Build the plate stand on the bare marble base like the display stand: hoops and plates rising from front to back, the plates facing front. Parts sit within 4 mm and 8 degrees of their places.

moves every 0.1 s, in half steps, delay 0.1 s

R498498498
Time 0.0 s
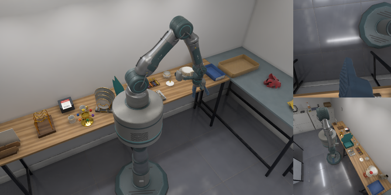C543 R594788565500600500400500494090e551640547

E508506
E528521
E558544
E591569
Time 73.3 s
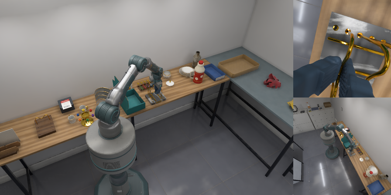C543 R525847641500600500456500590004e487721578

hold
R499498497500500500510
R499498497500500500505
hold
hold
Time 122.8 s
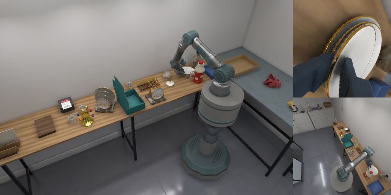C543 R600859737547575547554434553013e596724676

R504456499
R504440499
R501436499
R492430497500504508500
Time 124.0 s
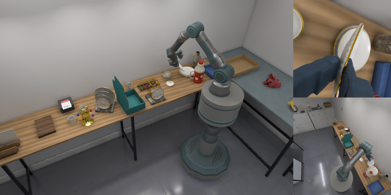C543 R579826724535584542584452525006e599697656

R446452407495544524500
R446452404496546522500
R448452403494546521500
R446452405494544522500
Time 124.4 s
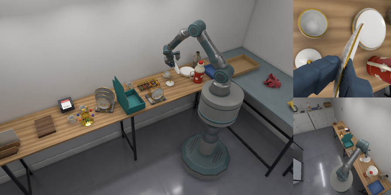C543 R567816705530590531595469498006e599689645

R445450407496544520500
R442452407496544521500
R440452410496546521500
R437454412496546522500
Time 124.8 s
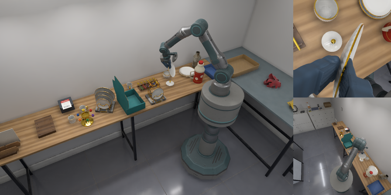C543 R555807686524595520593483468006e601683635

R435456412497546520500
R435462412497546521500
R434468412498546523500
R432478416498546524500
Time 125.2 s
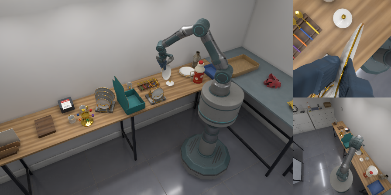C543 R541798667514598512579496439006e602679627

R432488421499546523500
R438502434499542521500
R447510448502534520500
R464512464502524516500
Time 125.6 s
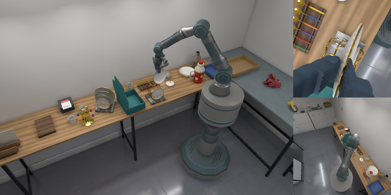C543 R527796651501600509556507417006e601678620

R480510479501514510500
R493504492502508505500
hold
R502496501500500500500
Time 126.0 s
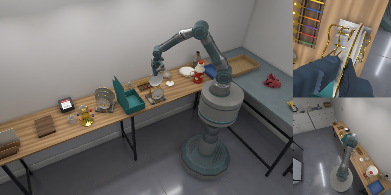C543 R521799646495599511544512411006e599679618

hold
hold
hold
hold
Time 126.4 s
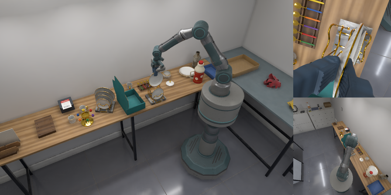C543 R521799646495599511544512411006e599679618

R504498500
R505498503
R505496503
hold
hold
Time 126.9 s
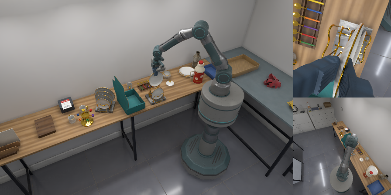C543 R522799646495599511544512411006e599679618

hold
R501510503507500504500
R500524504513500509500
R502540501
R504550496
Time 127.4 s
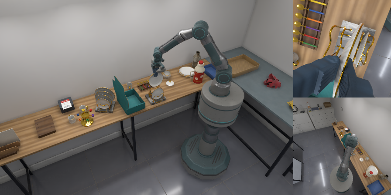C543 R521801647492599515543517412006e599679617

R506558496
R504558496
R505554494
R507552490
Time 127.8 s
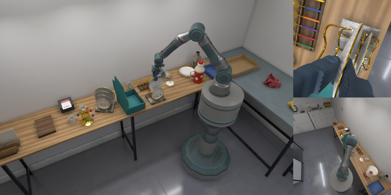C543 R522814646492598517543519412006e593683618

R509554491
R507554495
R504548497
R504540497
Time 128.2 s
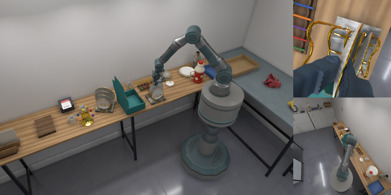C543 R522826645491598517543519412006e587688619

R504528496
R505516498
R504506500
hold
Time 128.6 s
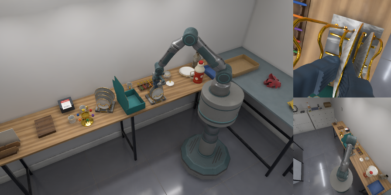C543 R523833644491598517543519412006e583692620

hold
R503498499502500501511
hold
hold
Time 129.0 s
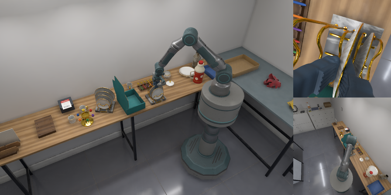C543 R523833644491598517543519412006e583692620

R502498501
hold
hold
hold
R504472496
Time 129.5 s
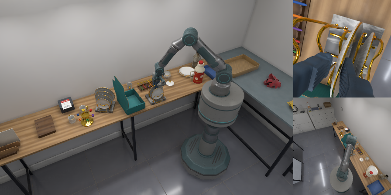C543 R523833644491598517543519412017e583692620

R508444493
R512426490500498500500
R517428497501496498483
R529440517502488492500
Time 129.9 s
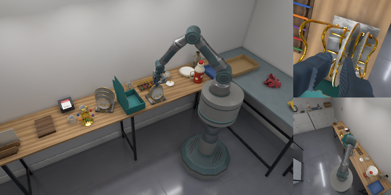C543 R524824643491598517544520412017e588687618

R548460543505478487500
R566484566505468482500
R579500581506462478500
R585512587505458476500
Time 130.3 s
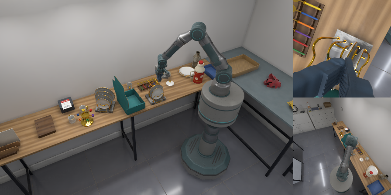C543 R533816650496598519558518420000e596681620

R585518589503456474500
R583524590503454475500
R580528590502454475500
R576530591500454476500
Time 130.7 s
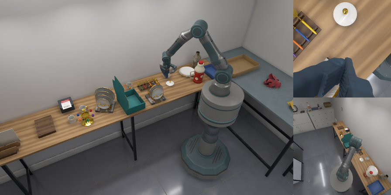C543 R550819669506597521582507443000e599682629

R573530590499454475500
R572532590497454475500
R573532589497454473500
R573534589498456474500
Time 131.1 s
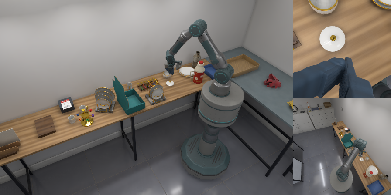C543 R565826688516596523596490474000e599686641

R573534589498456474500
R572534589497454474500
R572532589495454474500
R572532591496454473500
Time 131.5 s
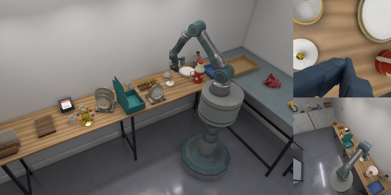C543 R580834707525593527596472506000e601694654

R571534591496456472500
R569534589494456473500
R566532588494456473500
R561526581494460477500
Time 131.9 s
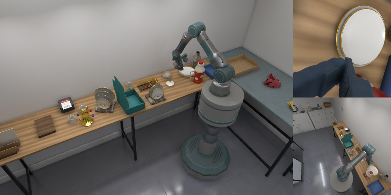C543 R595841726534589532582456537000e604703666

R550522569497466479500
R534516548499476484500
R521510528501484490500
R508502512
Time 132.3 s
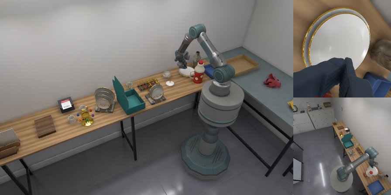C543 R606847741538585537563447557000e608710675

R503498503501498499500
hold
R500498497500500500500
hold
hold
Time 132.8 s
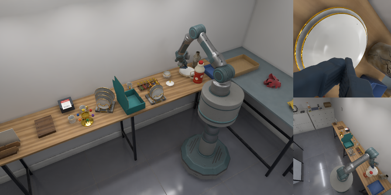C543 R607847743539584538560446559000e608711676

hold
hold
R499496496
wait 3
R520506514
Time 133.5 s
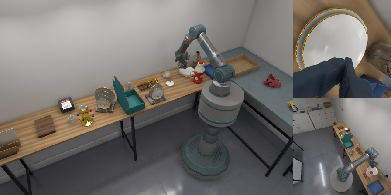C543 R607847742539584538560446559000e608711676

R540516534
R557526553
R564530563
R568530565
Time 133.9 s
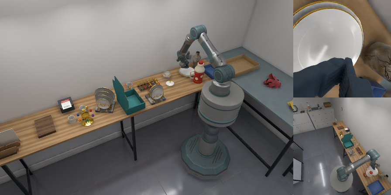C543 R613851749539584538560446559000e612715681

R567530560
R548530545
R531530528
R513526513
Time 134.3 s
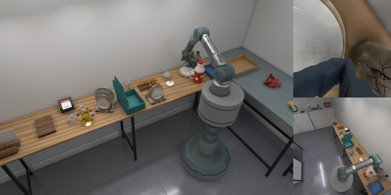C543 R626858762539584537560446559000e620724689

R504524501
R490514487
R479504476
R474498472
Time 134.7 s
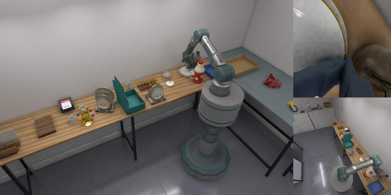C543 R628863763539584538560446559000e621728691

R476500473
R480502477
R486498480
R491480486
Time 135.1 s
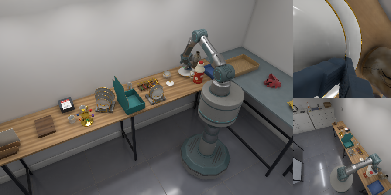C543 R622864759539584538560445559000e617727689

R493458490
R481442479501500499500
R464440462504500496530
R446452444506500494500
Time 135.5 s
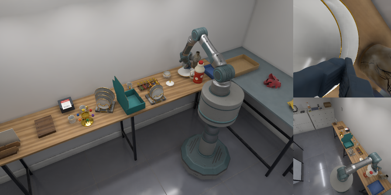C543 R620857756539584539559445559000e615721686

R435468432506500494500
R426490424506500494500
R424506424507500493500
R435512432504500493500
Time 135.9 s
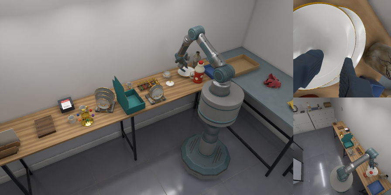C543 R606850743542580542557440556030e605715677

R449508446504500496500
R467504465503502497500
R482502476
R490500487500500500500
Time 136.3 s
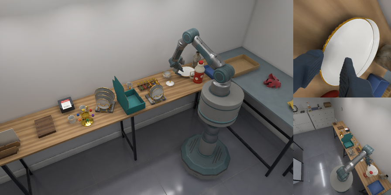C543 R595853731545577545555436554030e594718670

R496498493
R499498496
hold
hold
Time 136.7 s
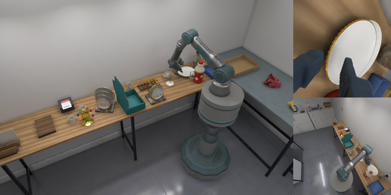C543 R593853730545577545555436554030e593718669

hold
R511514508
R518532518
R521536521
R517526517503500500500
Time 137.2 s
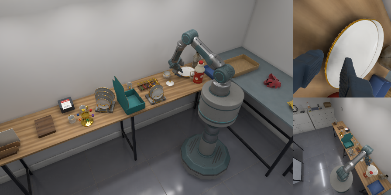C543 R595857732546577545555436554030e593721672

R516516513
R513512507
R507506504
hold
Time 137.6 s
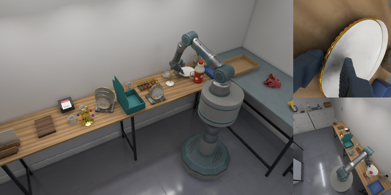C543 R598862735546576545555435553030e594726675

hold
R501498499500500500470
hold
hold
